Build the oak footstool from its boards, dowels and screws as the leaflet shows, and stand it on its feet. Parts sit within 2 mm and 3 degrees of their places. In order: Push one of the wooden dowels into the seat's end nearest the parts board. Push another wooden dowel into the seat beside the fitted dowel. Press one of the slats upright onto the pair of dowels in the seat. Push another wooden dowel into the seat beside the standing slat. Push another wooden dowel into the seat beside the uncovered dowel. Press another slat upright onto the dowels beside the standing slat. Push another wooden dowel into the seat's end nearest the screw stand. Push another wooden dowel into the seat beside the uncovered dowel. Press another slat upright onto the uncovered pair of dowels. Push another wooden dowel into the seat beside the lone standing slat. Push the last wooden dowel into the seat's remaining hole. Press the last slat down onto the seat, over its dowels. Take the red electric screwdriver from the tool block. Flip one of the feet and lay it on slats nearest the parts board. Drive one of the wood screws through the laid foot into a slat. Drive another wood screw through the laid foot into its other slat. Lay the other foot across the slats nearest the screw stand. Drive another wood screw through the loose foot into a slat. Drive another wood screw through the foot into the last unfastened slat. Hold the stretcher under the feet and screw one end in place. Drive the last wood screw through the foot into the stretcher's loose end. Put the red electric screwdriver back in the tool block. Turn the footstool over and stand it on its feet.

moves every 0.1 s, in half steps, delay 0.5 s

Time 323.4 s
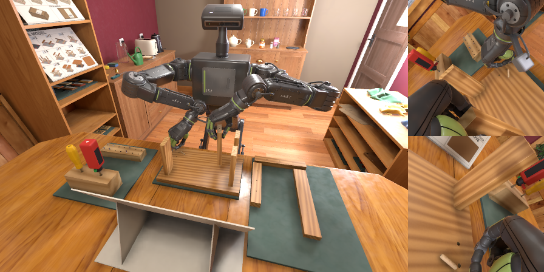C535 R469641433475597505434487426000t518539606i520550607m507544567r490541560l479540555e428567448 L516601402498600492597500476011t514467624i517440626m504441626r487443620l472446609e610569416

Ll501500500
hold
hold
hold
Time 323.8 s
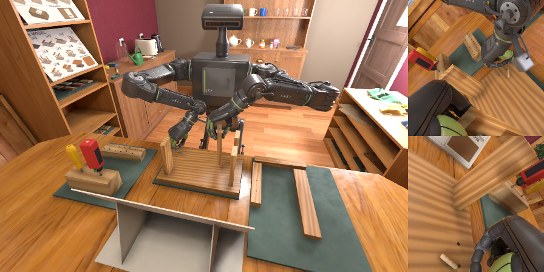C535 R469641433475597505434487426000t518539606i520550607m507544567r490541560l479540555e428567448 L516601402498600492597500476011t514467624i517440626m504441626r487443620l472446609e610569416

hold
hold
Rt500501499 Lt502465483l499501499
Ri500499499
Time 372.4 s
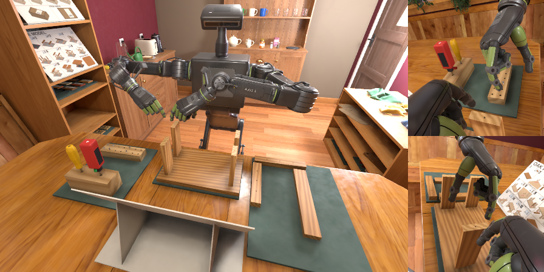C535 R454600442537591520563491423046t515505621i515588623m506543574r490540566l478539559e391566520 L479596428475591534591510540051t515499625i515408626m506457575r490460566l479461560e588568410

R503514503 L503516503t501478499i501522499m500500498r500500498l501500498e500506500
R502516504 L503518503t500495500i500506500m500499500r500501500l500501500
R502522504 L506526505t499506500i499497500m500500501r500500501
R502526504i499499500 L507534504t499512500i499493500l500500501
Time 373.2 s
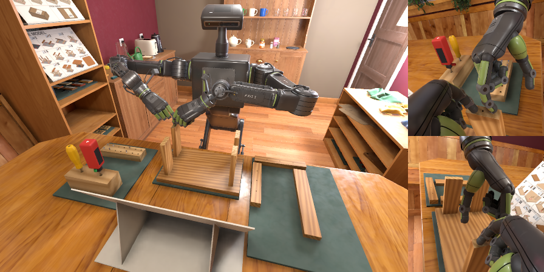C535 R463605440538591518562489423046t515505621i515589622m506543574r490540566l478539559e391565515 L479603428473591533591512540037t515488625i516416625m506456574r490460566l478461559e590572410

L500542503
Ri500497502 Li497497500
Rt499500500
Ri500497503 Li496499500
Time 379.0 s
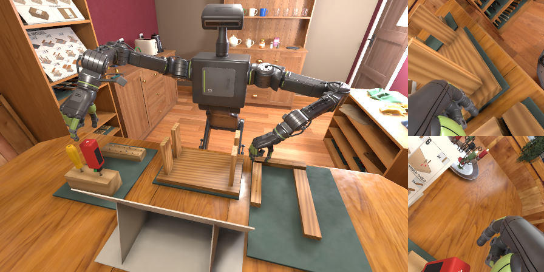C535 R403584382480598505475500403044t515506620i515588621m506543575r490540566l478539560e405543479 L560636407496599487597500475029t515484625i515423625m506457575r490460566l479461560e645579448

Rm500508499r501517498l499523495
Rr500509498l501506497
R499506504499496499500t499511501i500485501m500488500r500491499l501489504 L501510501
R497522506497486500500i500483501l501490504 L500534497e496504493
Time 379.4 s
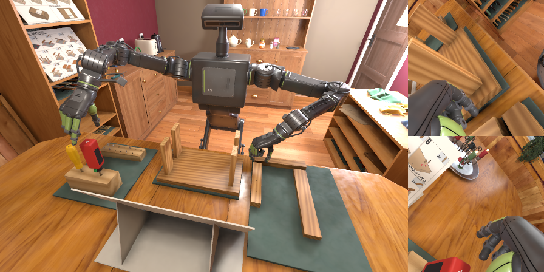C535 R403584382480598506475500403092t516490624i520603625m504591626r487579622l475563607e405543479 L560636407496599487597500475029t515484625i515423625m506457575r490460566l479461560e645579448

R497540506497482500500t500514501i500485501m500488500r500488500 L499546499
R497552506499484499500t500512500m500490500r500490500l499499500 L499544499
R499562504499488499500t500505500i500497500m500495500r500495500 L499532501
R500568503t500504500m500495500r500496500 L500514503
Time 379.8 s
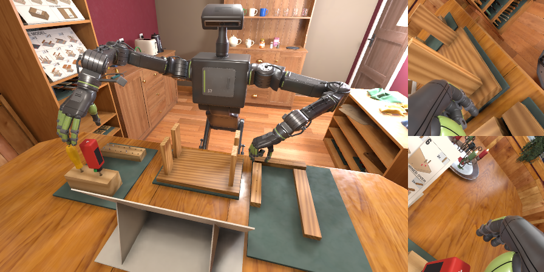C535 R403584382480598505476500403096t516488623i521604624m504605625r488605622l472600605e405543479 L560636407496599487597500475029t515484625i515423625m506457575r490460566l479461560e645580448

R500570503t500507500i500496500m500499500r500498500e496520499
R500568503t500502500i501500500m500498500 L501498501
R500556503t500508500i500496500m500497500
R500540503t500498500i500502500m500499500
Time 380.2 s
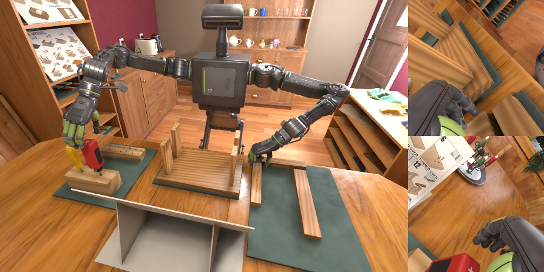C535 R403594383480598502487499401067t515506624i521586626m504588625r488589622l473586610e401549482 L560646407496599487597500475029t515484625i515423625m506457575r490460566l479461560e643582447

R500522503
Ri500502500
hold
hold
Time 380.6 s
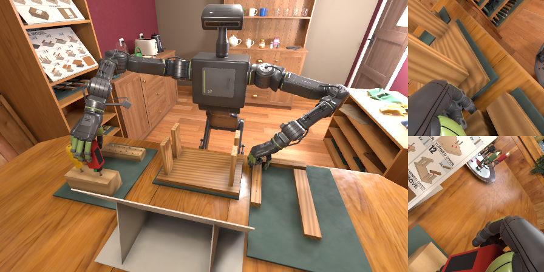C535 R403610383480598501489499401060t515510624i521584625m504586625r488586622l473584611e400554482 L560647407496599487597500475029t515484625i515423625m506457575r490460566l479461560e643582447

Rl500504498
Rl500505498
R499506504
Rl499506498
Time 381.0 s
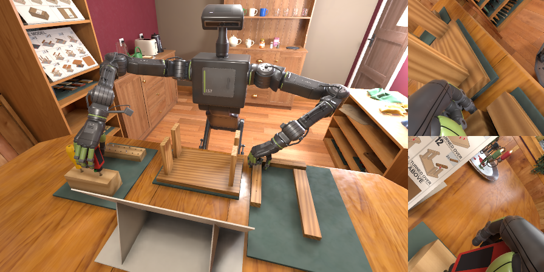C535 R403613383480598500489498401061t515509625i521585625m504585625r488586622l473584611e400555482 L560647407496599486597500475029t515484625i515423625m506457575r490460566l479461560e643582447

Rl498506497
Rl498506497
Rl498505497
Rl498506497
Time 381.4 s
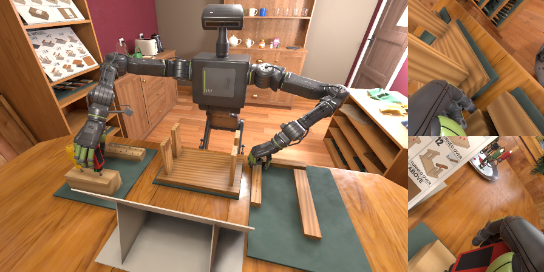C535 R403613383480598500489498401062t515508625i521585625m504585625r488586622l474585610e400555481 L560647407496599487597500475029t515484625i515423625m506457575r490460566l479461560e643582447

Rl498507496
Rl498507496
Rl498507496 Lt500495500i500505500
Rl499506497
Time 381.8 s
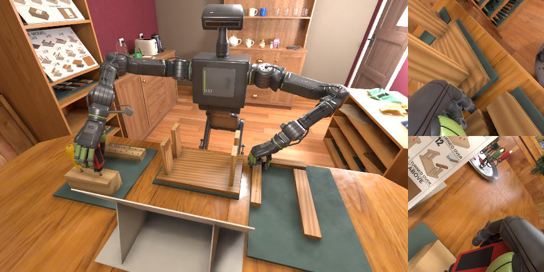C535 R403613383480598500489498401062t515508625i521585625m504585625r488586622l473588610e400555481 L560647407496599487597500475029t515484625i515423625m506457575r490460566l479461560e643582447

Rl500502499 Lt500495500i500505500
Rl501498500 Lt500495500i500505500
Rl501498501 Lt500495500i500505500
Lt500495500i500502500
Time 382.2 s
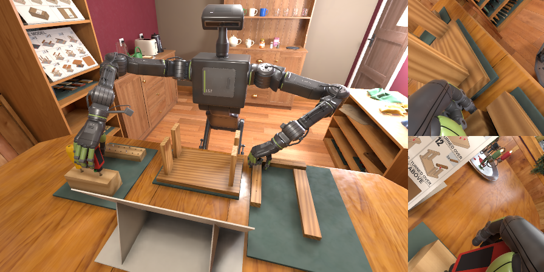C535 R403613383480598500489498401062t515508625i521585625m504585625r488586622l471592608e400555481 L560647407496599487597500475029t515484625i515423625m506457575r490460566l479461560e643582447

Rl500501500 Lt500497499i500503499m500500499
Lt501493498i501508498m500500498r500500498l500500498
Lt501490498i501511498m500500497r500500497l500500497
Rl500499500 Lm500500497r500500497
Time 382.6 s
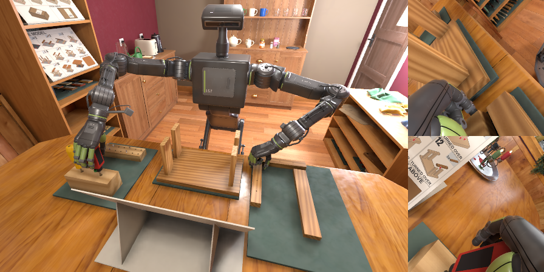C535 R403613383480598500489498401062t515508624i521585625m504585625r488586622l472590609e400555481 L560647407496599487597500475020t515478625i515429626m506457575r490460566l479461560e643582447

Lt501490498m500500497r500500497l501500497
Rl500498500 Lm500500497r500500497
Lm500500497r500500497l501499498
Lm500500497r500500497l500500498
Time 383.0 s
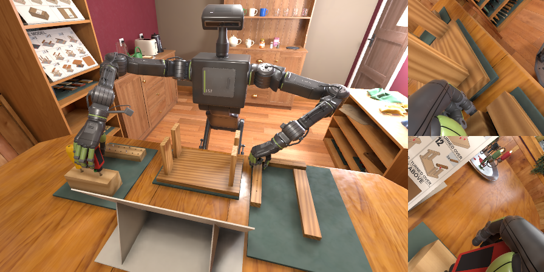C535 R403613383480598500489498401062t515508624i521585625m504585625r488586622l472591609e400555481 L560647407496599487597500475018t515477624i515430625m506456573r490460565l479461559e643582447

Rt500505500i500495500m500495500r500495500l500494500 L500488506501500499500
Rl500499500 L503464514504500498500m500500497r500499497l500500498
Ri500495500m500495500r500495500 L506440525507500498500
Rt500504500i500495500m500495500r500495500 L508428541511500497500m500500497l500499498
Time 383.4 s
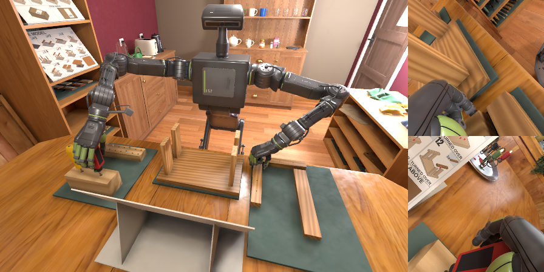C535 R403613383480598500489498401062t515508624i521585625m504585625r488586622l472588609e400555481 L560647407496599487597500475018t515476624i515430625m506456569r490460561l479461555e643582447

Rt500504500i500495500m500495500r500495500 L512424555515500495500
Rt500504500i500495500m500495500r500495500 L515424566520500494500m500499498r499499499l500499499
Rt500504500i500495500m500495500r500495500 L516424570522500494500
Rt500504500i500495500m500495500r500495500 L516420567522500494500
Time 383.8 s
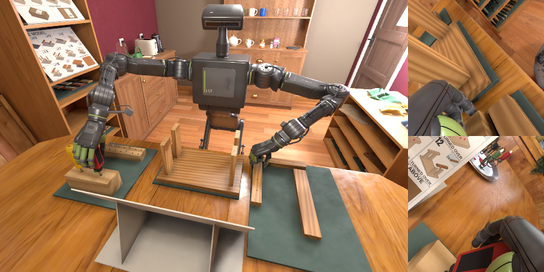C535 R403613383480598500489498401053t515512625i521581625m504581625r488582622l472585609e400555481 L561642409497599489597500475018t515476624i515430625m506456566r491460558l479460553e645580449

Rt500504500i500498500m500495500r500495500 L511420543521500495500t500490498r500498499l500499500
Rt499500500i500499500m500499500r500494500l500499500 L495424490514500497500
Rt500510498i500494499m500497499r500498499l500498500 L482428440e465498432
Rt501522495i500488497m500494498r500496499 L476440414e454498421
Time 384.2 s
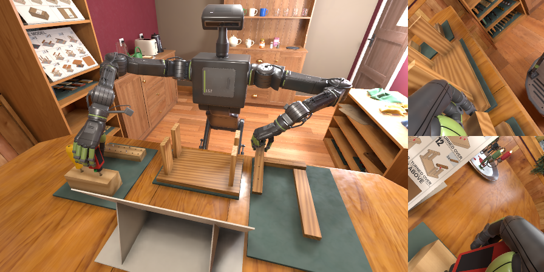C535 R403613383480598500489498401043t515517625i521575625m504575625r488576622l472587609e400555481 L564626422500600501597500475018t515476624i515430625m506456563r490459557l478459551e648575455

Rt502531491i500482496m500491497r500495499l500497501 L474454407501500499500e448498421
Rr500496499 L473470403e441500423
R499496504t502531490i499482495m500490497r500496499 L473484400e440500430
R499472504r500495499 L473494398e437500436
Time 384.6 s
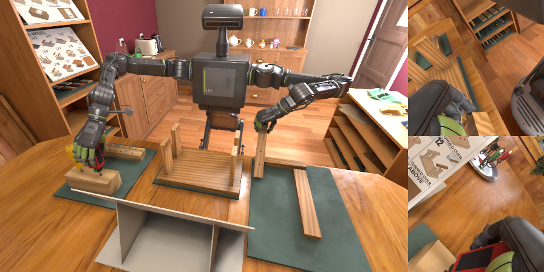C535 R403613383480598500489498401040t515518625i521573626m504573626r488571622l472586609e400555481 L565609426503599512597500475018t515476624i515430625m506455563r490457556l478458551e646573449

R499444504l500501500 L473504398494500500500e436496440
R500420503i500481495m501490497 L476510400487500502500
R503416508501502501500e508468500 L477516407480500503500
R505410513501504501500e507464504 L477526407475500506500
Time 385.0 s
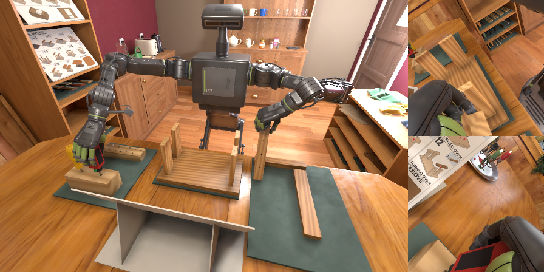C535 R403613383480598500489498401036t516521624i521572626m504572625r487571622l472583610e400554481 L560600405503599514597500475018t515476624i515430625m506455563r490457556l478458551e633573433

R510426531500510500500e501470517 L479540409468500508500
R518464563500522500500e490482540 L479552417465500508500
R524488588500532500500e483490553 L481562424462500508500
R526498598500534500500t499530490l501501500e482498554 L485572434461500510500
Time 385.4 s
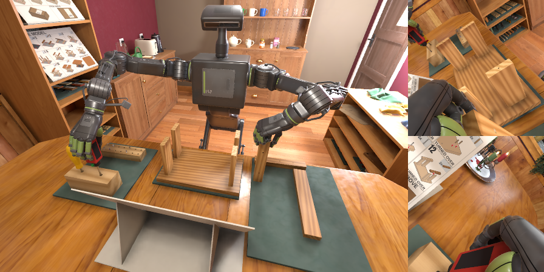C535 R402602383480598501488499401036t517521624i521572625m504572625r487571622l472584610e401550483 L554601382502600509597500475018t515476624i515430625m506455563r490457556l478458551e621572422

R526502598500534500500e485502551 L487580441459500511500
R526504598501536499500e487506546 L488590451461500510500
R526506595501536499500e490508540 L492594462461500510500
R523510590501534499500e491508536 L495594473464500510500
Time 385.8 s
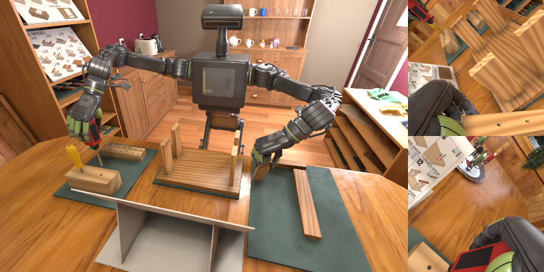C535 R405591393480598503476498403036t517521624i521572626m504572625r487571622l472584610e399546492 L548610362497599487597500475018t514476624i515430625m506455563r490457556l478458551e614576418

R517522576503528500500 L500586486468500508500
R506536547503516500500 L501568496472500507500
R498538520 L503548500479500505500
R499522507501502499500 L501524501
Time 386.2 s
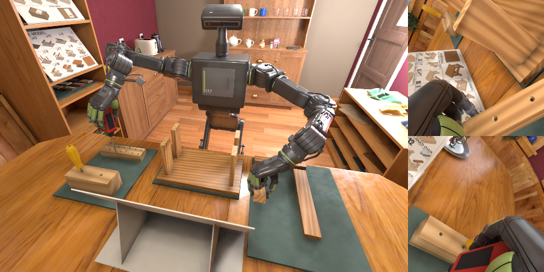C535 R410592414482598507452497412036t516521624i521572626m504571625r487571622l473585610e395548503 L545628348490592461597500475018t514476624i515430625m506455563r490457556l478458551e614587420

R501504501
hold
hold
hold
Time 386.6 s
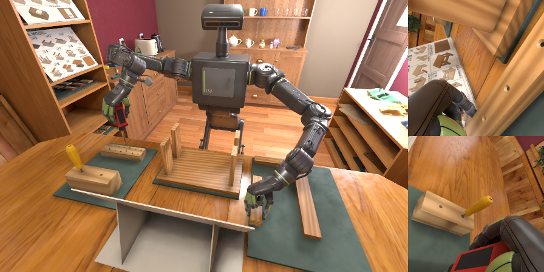C535 R413598427484598510438498422036t516521624i521572625m504571625r487571622l473585610e394551507 L544644344486581443597500475018t514476624i515430625m506455563r490457556l478458551e616596424

hold
R503496500
hold
hold
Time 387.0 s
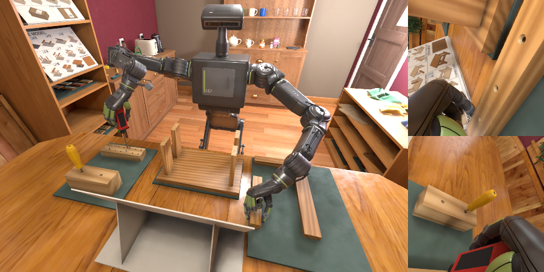C535 R412600427484598510438498422036t516521624i521572625m504571625r487571622l473585610e394552507 L544646344485579440597500475018t514476624i515430625m506455563r490457556l478458551e617597425

hold
R493500504
R485506508
R488504507499500499500 Lt502491498
hold
Ri499482495r501495498l500501500
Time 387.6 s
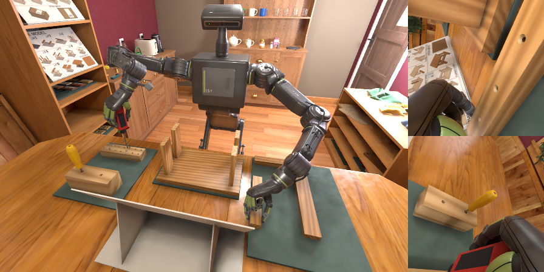C535 R413600427484598510438498422036t516521624i521572625m504571625r487571622l473585610e394552507 L544646344485579440597500475018t514476624i515430625m506455563r490457556l478458551e617597425

hold
R503496500 Lt502493499i501507499
R501498501 Lt500498500i500503500
R500502500 Lt500501500i500499500
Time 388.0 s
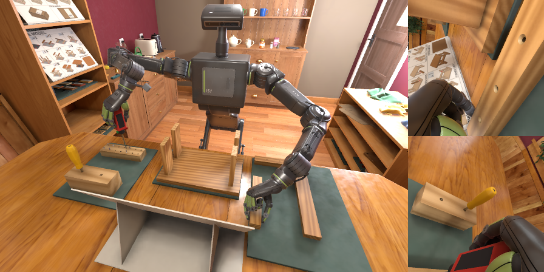C535 R410601428485598510438498422036t516521624i521572625m504571625r487571622l473585610e393554510 L544646344485579440597500475019t514476624i515430625m506455563r490457556l478458551e617597425

R499504501 Lt500503500i500497500
R499504501 L502502504t500505500i500495500
R499502501 L505498513510500498500t500509500i500491500m500501505r500502504l501502502
R499502501 L508492524521500495500t500506500i500494500m500502507l500501502
R500502503 L511490529527502492500t501503500m500501509r500502507l500502505
R500504503 L511492532528502493500m500500506r500500504l500500504
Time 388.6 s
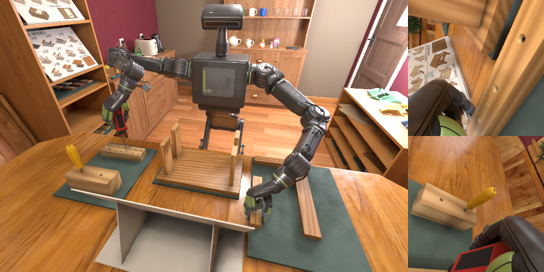C535 R410602428485598510438498422036t516521624i521572625m504571625r488571621l473586610e393554509 L544646344485579440597500475021t514478624i515429626m506455563r490457556l478458551e617597425

R500506503t499530491r501496499 L511494532528500493500m500499504r500500504l500500502
R500508503 L510496531529500492500l500500502
L508498529528500493500r500500502
R500504503 L507498528525502494500m500500501r500500502
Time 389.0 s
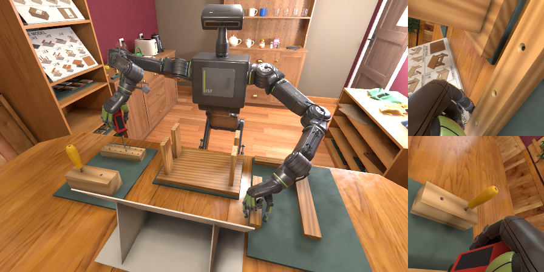C535 R409604428485598510438498422036t516521624i521572625m504571625r488571621l473586610e393555510 L545646348487585449597500475031t514485624i515421626m506457568r490459559l478460553e616595424

R502488504 L508500527524502492500l501500501
R502470504 L508500527525500494500r500501501l501500501
R501454501t502531490r500496499 L506500525522500494500
R501450501 L508500521520500494500l500501501
